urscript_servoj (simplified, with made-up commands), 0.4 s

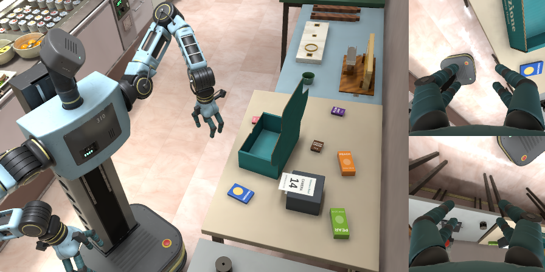R joints 143 90 -131 134 -83 79 94, 390 -271 966, 26 22 -94, -65 76 0, 75, tips 19 -46 131, 19 45 131, -19 45 131, -19 -45 131. L joints 19 125 -17 137 -63 71 21, 309 339 956, 0 0 -100, 99 -17 -1, 62, tips 19 39 131, 19 -39 131, -19 -38 131, -19 38 131. Torso joints 627. Base. Camera 1053 -412 1937, -52 50 -70, 76 65 -10
right: servoj([2.4997, 1.5670, -2.2802, 2.3354, -1.4435, 1.3781, 1.6489])
right: rq_move(84)
right: set_thumb([0.019, -0.046, 0.131])
right: set_index([0.019, 0.045, 0.131])
right: set_middle([-0.019, 0.045, 0.131])
right: set_ring([-0.019, -0.045, 0.131])
left: servoj([0.3371, 2.1807, -0.2964, 2.3893, -1.0935, 1.2366, 0.3681])
left: rq_move(114)
left: set_thumb([0.019, 0.039, 0.131])
left: set_index([0.019, -0.039, 0.131])
left: set_middle([-0.019, -0.038, 0.131])
left: set_ring([-0.019, 0.038, 0.131])
set_torso([0.627])
set_base([0.000, 0.000, 0.0000])

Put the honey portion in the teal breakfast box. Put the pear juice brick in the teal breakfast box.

right: servoj([2.4988, 1.5542, -2.2809, 2.3348, -1.4411, 1.3723, 1.6568])
left: servoj([0.3376, 2.1786, -0.3045, 2.3833, -1.0958, 1.2353, 0.3602])
left: set_thumb([0.019, 0.039, 0.130])
left: set_middle([-0.019, -0.039, 0.131])
left: set_ring([-0.019, 0.039, 0.131])
set_base([0.021, 0.031, 0.0166])
